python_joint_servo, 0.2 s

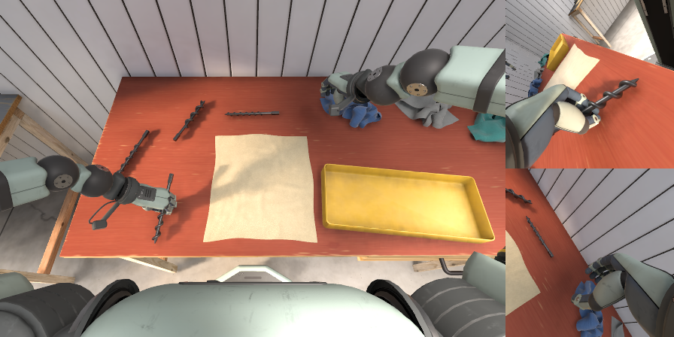R joints 124 44 44 108 30 15 -47, 573 -199 1030, 13 4 -99, 96 26 14, 42, tips 13 12 104, 18 67 105, 3 67 105, -10 67 102. L joints 104 71 39 117 29 -16 -139, 330 245 862, 1 0 -100, -1 100 0, 0, tips 12 -34 103, 17 -45 104, 4 -44 103, -11 -46 101. Torso joints 800. Base. Head 0 62. Camera 119 1 1514, 47 0 -88, 0 -100 0
right.servo_j([2.156, 0.775, 0.772, 1.879, 0.532, 0.265, -0.827])
right.gripper.move(0.042)
right.move_thumb(0.013, 0.012, 0.104)
right.move_index(0.018, 0.067, 0.105)
right.move_middle(0.003, 0.067, 0.105)
right.move_ring(-0.010, 0.067, 0.102)
left.servo_j([1.815, 1.239, 0.679, 2.044, 0.504, -0.278, -2.420])
left.gripper.move(0.000)
left.move_thumb(0.012, -0.034, 0.103)
left.move_index(0.017, -0.045, 0.104)
left.move_middle(0.004, -0.044, 0.103)
left.move_ring(-0.011, -0.046, 0.101)
torso.move(0.800)
base.move(0.000, 0.000, 0.000)
head.move(0.001, 1.082)

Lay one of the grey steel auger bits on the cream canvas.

right.move_middle(0.003, 0.068, 0.105)
left.servo_j([1.816, 1.240, 0.679, 2.045, 0.504, -0.278, -2.419])
left.gripper.move(0.001)
left.move_thumb(0.012, -0.032, 0.103)
left.move_index(0.018, -0.047, 0.104)
left.move_middle(0.004, -0.045, 0.103)
left.move_ring(-0.011, -0.047, 0.101)
head.move(0.004, 1.080)
